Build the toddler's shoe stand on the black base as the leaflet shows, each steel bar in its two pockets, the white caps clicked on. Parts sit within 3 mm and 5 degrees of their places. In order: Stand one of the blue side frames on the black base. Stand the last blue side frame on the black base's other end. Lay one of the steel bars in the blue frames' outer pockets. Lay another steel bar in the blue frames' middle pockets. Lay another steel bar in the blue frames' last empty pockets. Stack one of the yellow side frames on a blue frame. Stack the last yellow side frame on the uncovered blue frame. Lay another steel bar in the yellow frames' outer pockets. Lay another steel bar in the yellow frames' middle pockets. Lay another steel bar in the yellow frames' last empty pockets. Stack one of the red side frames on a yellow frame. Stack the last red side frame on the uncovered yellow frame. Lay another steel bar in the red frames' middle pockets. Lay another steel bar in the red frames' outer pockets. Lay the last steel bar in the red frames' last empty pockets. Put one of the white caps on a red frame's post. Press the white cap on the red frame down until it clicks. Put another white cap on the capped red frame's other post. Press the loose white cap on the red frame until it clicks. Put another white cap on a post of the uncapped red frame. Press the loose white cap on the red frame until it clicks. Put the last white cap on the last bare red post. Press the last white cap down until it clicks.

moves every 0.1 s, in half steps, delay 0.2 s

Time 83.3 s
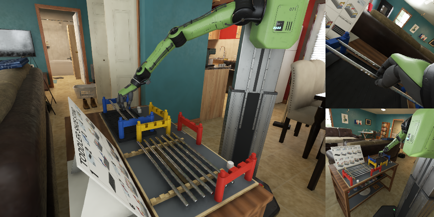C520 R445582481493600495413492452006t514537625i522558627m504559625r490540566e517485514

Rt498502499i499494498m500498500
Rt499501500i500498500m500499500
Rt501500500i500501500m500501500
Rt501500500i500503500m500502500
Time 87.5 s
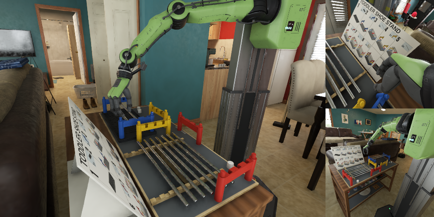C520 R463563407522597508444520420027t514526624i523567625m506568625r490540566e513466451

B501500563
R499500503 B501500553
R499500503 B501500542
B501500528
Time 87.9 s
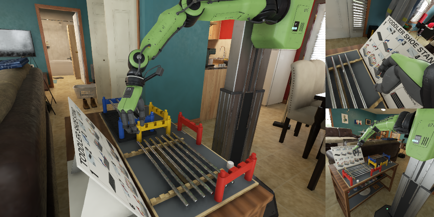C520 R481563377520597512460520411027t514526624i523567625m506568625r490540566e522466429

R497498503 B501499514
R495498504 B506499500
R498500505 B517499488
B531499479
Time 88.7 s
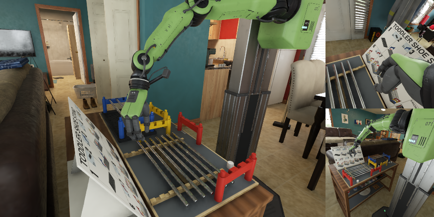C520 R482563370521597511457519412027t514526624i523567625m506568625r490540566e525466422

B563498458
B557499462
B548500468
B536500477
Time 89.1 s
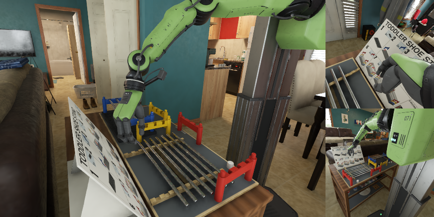C520 R476564366522597508445520419027t514526624i523567625m506568625r490540566e526467410

R501498502 B521501486
R501498504
hold
R500498504
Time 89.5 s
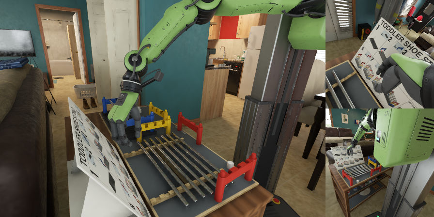C520 R475564362522597508441520422027t514526624i523567625m506568625r490540566e527466405

hold
hold
hold
hold
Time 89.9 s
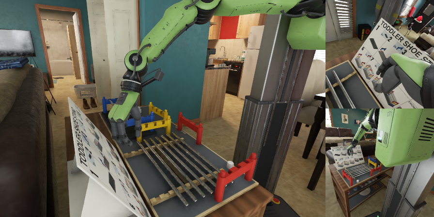C520 R475564364522597507441519422027t514526624i523567625m506568625r490540566e527466406

hold
hold
hold
R506514504501504502500t501503500i500497500m500497500 B500500500
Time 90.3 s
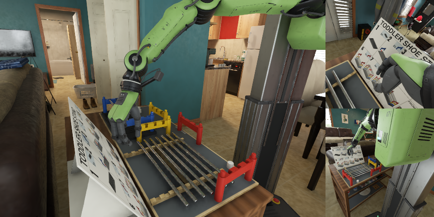C520 R475563364522597507441519422027t514526624i523567625m506568625r490540566e527466406

R512530510500510504500t501504499i500498499m500498499
R521548518501516508500t501512497i500494499m500494498r500500498
R530556523500520511500t500502500i500499500m500499500r499500500
R536560529500522513500t501507498i500496499m500496499r500500499
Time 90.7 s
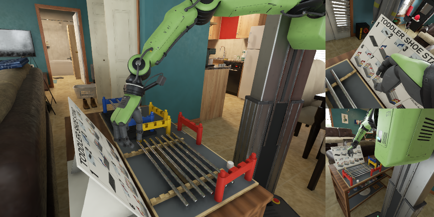C520 R477569366520598506436518426018t515531623i523564625m506564624r490540566e527467408

R540558534499524515500t500496502i500500501m500500501r500500501
R544552537499526515500t500502500i500499500m500498500
R549548540497526516500t499495502i500502501m500502501
R549544540497526516500t500498500i500501500m500501500
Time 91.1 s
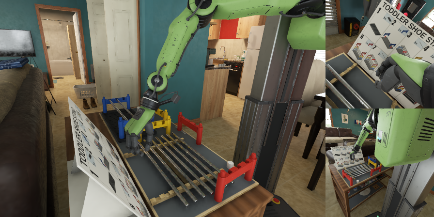C520 R483580371512599504424512436014t516533624i523562625m506562625r490540565e527469412

R546540536497524516500
R529538526497516514500t500499500
R512538515497508510500
R501532508
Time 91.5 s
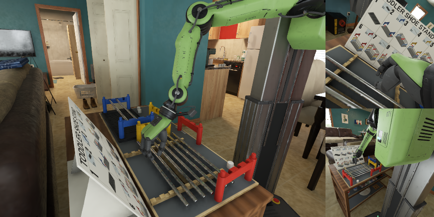C520 R493589379500600500413500450017t515531624i523563625m506563625r490540566e529478425

R501520502
R500508500
hold
R500500500
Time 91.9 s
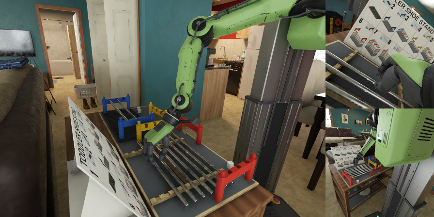C520 R493594380498600499413498451018t515530624i523563625m506563625r490540566e532485429

hold
R500502500
R497510499499502503500
R499520496
R501524497
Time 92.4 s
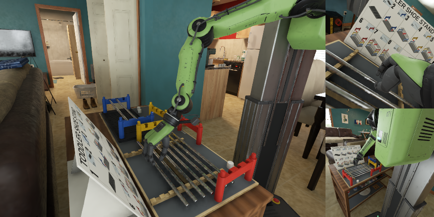C520 R493595380498600499413498451018t515530624i523563625m506563625r490540566e533487430

R501522497
R500518500
R500514500500500500500
R500508500
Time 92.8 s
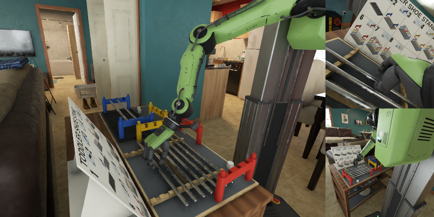C520 R493599379497600499412497452018t515530624i523563625m506563625r490540566e536494431

R501504497
hold
R500500500
hold
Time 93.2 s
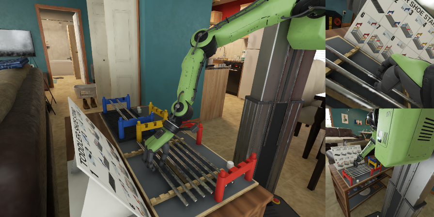C520 R493601379497600499412497452018t515530624i523563625m506563625r490540566e537495432

hold
Rt501509500i498494500m498494500
hold
Ri498494500
Rt500511499i499494500
Rt500515497i499494499m499497500
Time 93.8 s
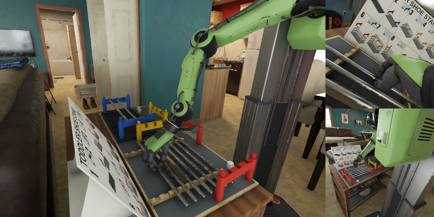C520 R493601379497600499412497452009t516534625i522559625m504559625r490540566e537495432

Rt501520495i499494499m499495500
Rt501521493i499492498m500494499
Rt500518494m501492498
Rt499514495m502491496
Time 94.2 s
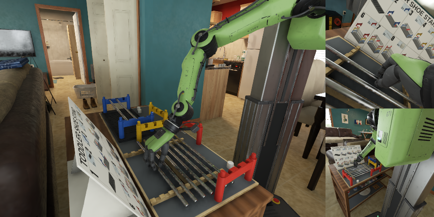C520 R493601379497600499412497452007t515537626i521558627m503559627r490540566e537495432

Rt498511496m502490495
hold
hold
R500482500
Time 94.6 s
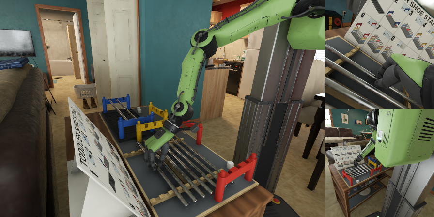C520 R493601379497600499412497452007t514535626i521557627m505557626r490540566e537495432

R498462501
R490442497500496496500
R483434489502492489500
R470434477502486482500
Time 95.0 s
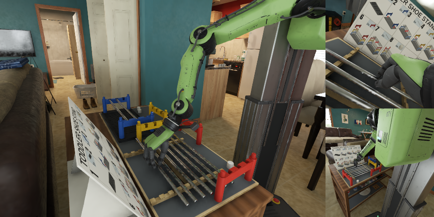C520 R492596379497600499412497452007t514534626i520556627m506557626r490540566e533486429

R460442468502480478500
R453446464502480478500
R453444464501480478500
R454438468499480479500
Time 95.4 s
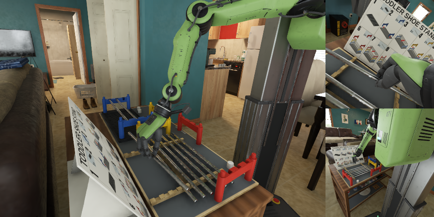C520 R487585375508600500417507444007t514534626i520556627m506557626r490540566e527473419

R457428469497478482500
R461418470497478482500
R467410469500480483500
R472404470501480485500
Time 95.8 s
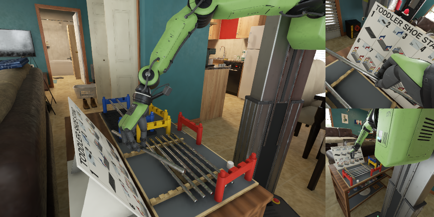C520 R477570368524597502430519431007t514534626i520556626m506557626r490540566e527468409

R477400472500482487500
R484404474500482489500
R488412474500484494500
R494430479500488496500
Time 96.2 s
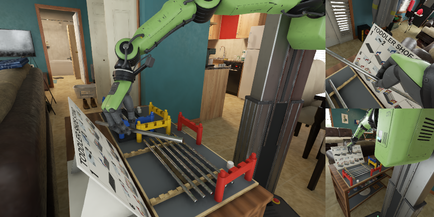C520 R471550362533594506442525423007t514534626i520556626m506557626r490540566e527465402

R496450484499492498500
R499474492
hold
hold
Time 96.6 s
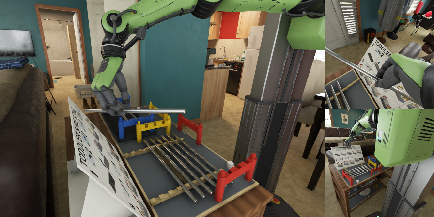C520 R470537358535593509449527418007t514534626i520556626m506557626r490540566e528463398

R501500502500500500500
hold
B493500494
B481500483
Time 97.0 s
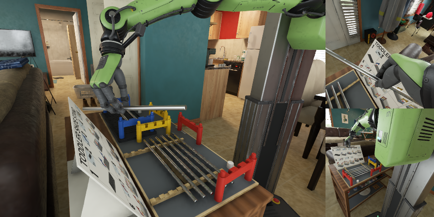C520 R470537358535593509449527418007t514534626i520556626m506557626r490540566e527463398

B466501470
R497496516 B454502459
B444503450
B437503445
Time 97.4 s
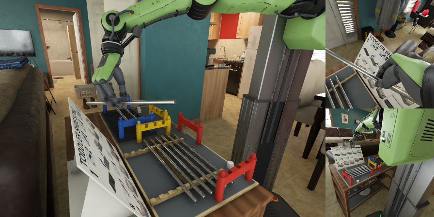C520 R464537376535593507445527421007t514534626i520556626m506557626r490540566e525463410

R503498503 B434503443
B434503443
B438503445
B445503451
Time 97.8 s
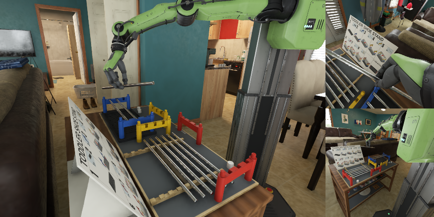C520 R455537433536593501433527431007t514534626i520556626m506557626r490540566e520463454

B455502460
R501498491 B467501471
B480501484
R501500485
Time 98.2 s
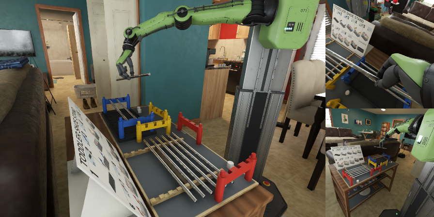C520 R454537485536593495424526441007t514534626i520556626m506557626r490540566e522463501

hold
hold
hold
hold
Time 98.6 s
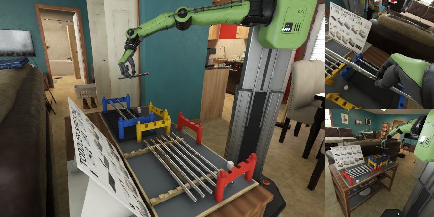C520 R454537486536593496423527442007t514534626i520556626m506557626r490540566e522463503

R501516504501502504500 B500500500
R502536499503502508500
R502558495504504511500
R501570497506506517500
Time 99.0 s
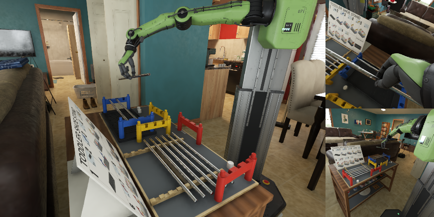C520 R454539487534594496423526442007t514534626i520556626m506557626r490540566e522463504

R503576501508508521500
R505574502508508523500
R507566502507510525500
R504560500506510528500
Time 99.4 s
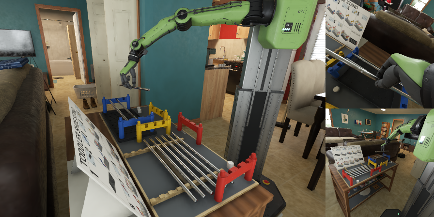C520 R454556486521598500417518447007t514534626i520556626m506557626r490540566e523464506

R505554502496508529500
R505552507489506528500
R503548509486504525500
R505542507490504519500
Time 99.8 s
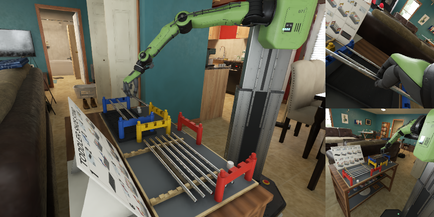C520 R454567487502600498412501453007t514534626i520556626m506557626r490540566e526470514

R503532501493502511500
R501520497496502508500
hold
R500502500498500501500
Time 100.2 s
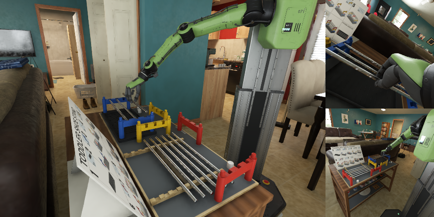C520 R455574488493599493412490454007t514534626i520556626m506557626r490540566e530479520

hold
hold
R499502498501500504500
R497506497503500508500
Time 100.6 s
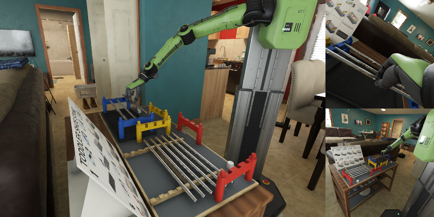C520 R455575487492599492412489454007t514534626i520556626m506557626r490540566e531481520

R499512496503500508500
R500516500500500506500
R500516500500500504500
R502514499500500504500
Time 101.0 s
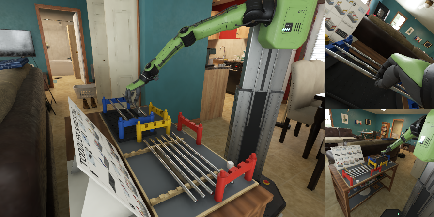C520 R454577487488599493412486454007t514534626i520556626m506557626r490540566e531483520

R502510495
R504506494
R503506497498500501500
R501508497494500500500
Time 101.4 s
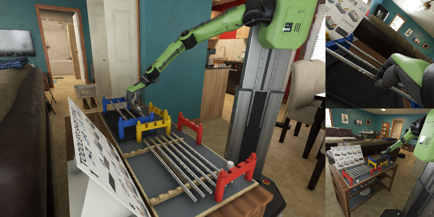C520 R454580487486599493413484454007t514534626i520556626m506557626r490540566e533488520

R500512500492500501500
R501514502494500500500
hold
R501502502498500501500
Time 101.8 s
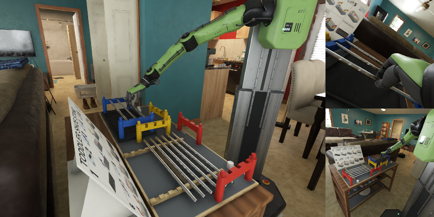C520 R454581486486598489413482455007t514534626i520556626m506557626r490540566e535491520

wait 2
R500500500t499504499i500495499m499500500
Rt500501500i500498500
Rt500499500i500501500m500501500
Rt500499500i499503500m501502500
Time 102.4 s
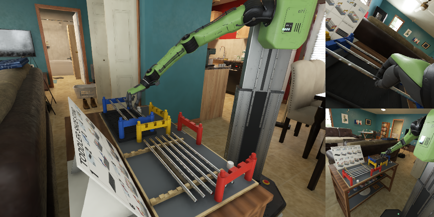C520 R454582486485598488413481455008t513534626i521556627m505557626r490540566e536493519

Rt500498499i499505500m501503499
Rt500496500i499504500m500504500
Rt501491499i501510499m500511500
Rt501494499i503508499m500507500
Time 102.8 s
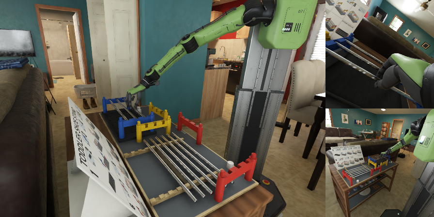C520 R454582487485598488413481455013t513532626i520560627m506560625r490540566e536493519

Rt501497499i503505499
Rt501500499
Ri501500500m501500500
Rt500501500i501500500
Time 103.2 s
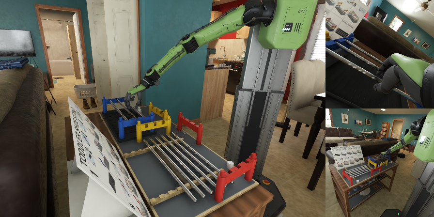C520 R454582487485598488413481455027t514525625i522568626m506567626r490540566e536493519

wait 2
R502494499
R502482499e500482500
R500464500e500464500
R500450500e496450501
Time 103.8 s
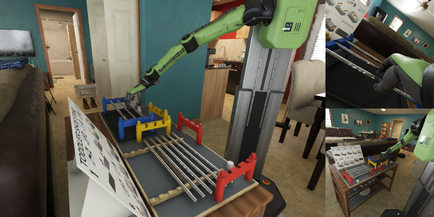C520 R454581486485598488413481455026t515526625i524567626m507567625r490540566e536492519

R502442499e495440504
R503444501e497442503
R503454501e500454500
R503470501e506472498
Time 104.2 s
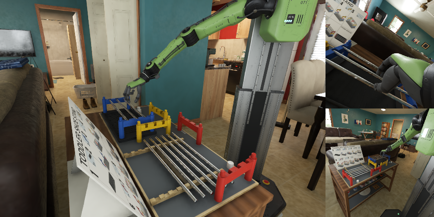C520 R454571486486598488413482455026t515526625i524567626m507567625r490540566e535484520

hold
hold
R499500498
hold
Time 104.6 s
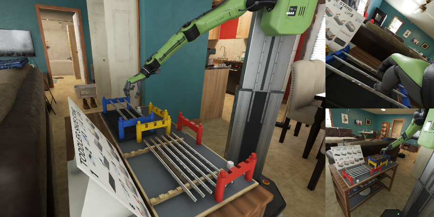C520 R455566487485598488413481455026t515526625i524567626m507567625r490540566e536477519

hold
R516504503503498497500t500498500i500501500m500501500
R536512504505496492500
R556520507510494488500t500499500m500501500
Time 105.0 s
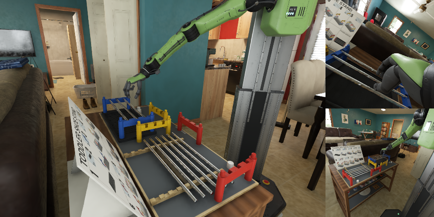C520 R455567487486598489413482455026t515526625i524568626m507568625r490540566e536477520

R572524510513492484500
R585524511515490484500
R591522511517490483500
R596518511517490483500
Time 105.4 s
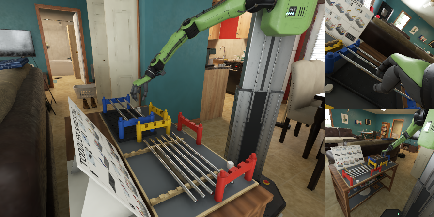C520 R467571488495600495414493450028t515525625i524568626m507569626r490540566e535473524

R592516513515490482500
R566520512507492491500
R535528508499496498500
R514528503497498503500
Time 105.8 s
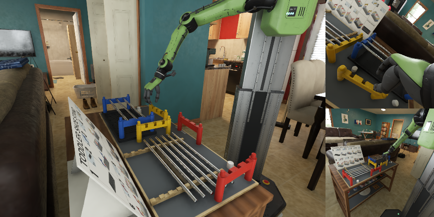C520 R487576491506600506418508444028t515525625i524568626m507569626r490540566e534464528

R505520502497500503500
R502510499
hold
hold
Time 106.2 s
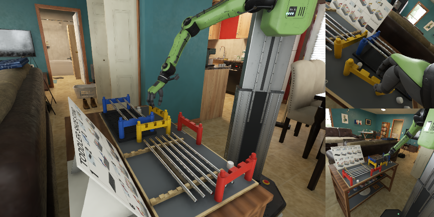C520 R488580491504600504418506443028t515525625i524568626m507569626r490540566e538471530

hold
R497502499498500501500
R496508500496500501500
R497520499495500504500
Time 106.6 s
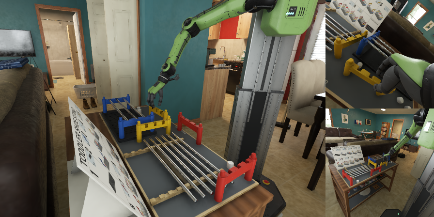C520 R488580491504600504418505443028t515525625i524568626m507569626r490540566e538471530

R500528500495500504500
R502530499495500504500
R500526500497500503500
R502520499499500503500
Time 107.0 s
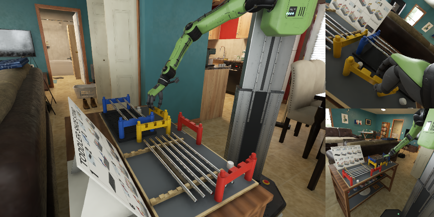C520 R488584491502600501418502443028t515525625i524568626m507569626r490540566e541476531

R502514499
R500506500501500502500
hold
hold
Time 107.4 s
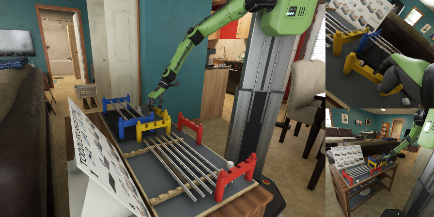C520 R488588491500600500418500443028t515525625i524568626m507569626r490540566e544482530

hold
Rt502516499i498494500m497493501
Rt502517499i498492499
Rt502517498i498491499m498493501
Rt502519496i499490498m500492500
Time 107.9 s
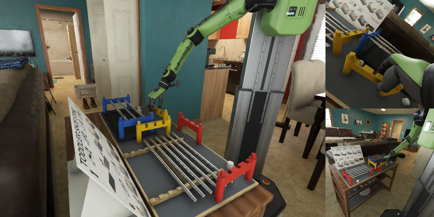C520 R488588491500600500418500443018t516532625i522565626m505565626r490540566e545483530

Rt503524492i499489497m500492499
Rt502526491m500490498
Rt502526490
Rt502527490
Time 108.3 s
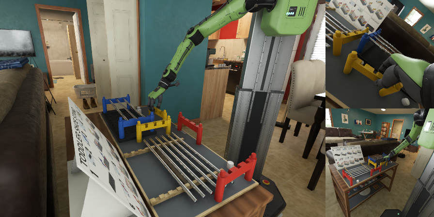C520 R488588491500600500418500443012t516536626i522564626m503564629r490540566e545482530

Rt501527489
hold
hold
R498486501501500497500
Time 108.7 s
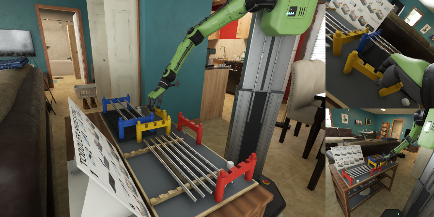C520 R488588491500600500418500443012t515538625i521565626m503565629r490540566e545482530

R497470499502500495500
R497462497502500495500
R499466496502500495500
R499478498
